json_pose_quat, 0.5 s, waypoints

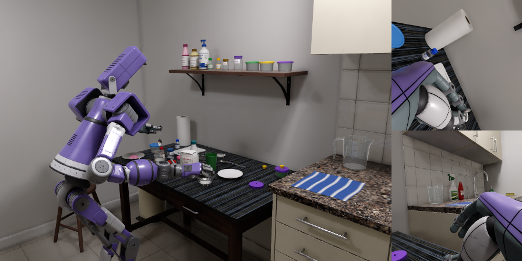R 320 -489 151, 81 -13 -58, 24 -82 52, 35, tips 15 22 124, 24 72 125, 6 72 125, -10 40 66. L 525 185 239, 63 -78 -6, -71 -60 37, 0, tips 15 -40 124, 23 -51 125, 8 -53 125, -10 -43 56. Base. Camera -665 -1526 710, 64 73 -23, 75 -67 -2
{"right": {"position": [0.320, -0.489, 0.151], "rotation": [0.191, 0.856, 0.235, 0.419], "gripper": 0.035, "thumb": [0.015, 0.022, 0.124], "index": [0.024, 0.072, 0.125], "middle": [0.006, 0.072, 0.125], "ring": [-0.010, 0.040, 0.066]}, "left": {"position": [0.525, 0.185, 0.239], "rotation": [0.407, 0.704, -0.185, 0.552], "gripper": 0.000, "thumb": [0.015, -0.040, 0.124], "index": [0.023, -0.051, 0.125], "middle": [0.008, -0.053, 0.125], "ring": [-0.010, -0.043, 0.056]}, "base": [0.000, 0.000, 0.000]}

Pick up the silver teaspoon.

{"right": {"position": [0.321, -0.489, 0.152], "ring": [-0.010, 0.040, 0.065]}, "left": {"position": [0.525, 0.184, 0.175], "thumb": [0.018, -0.061, 0.115], "index": [0.021, -0.040, 0.120], "middle": [0.006, -0.042, 0.119]}, "base": [-0.001, 0.000, 0.000]}
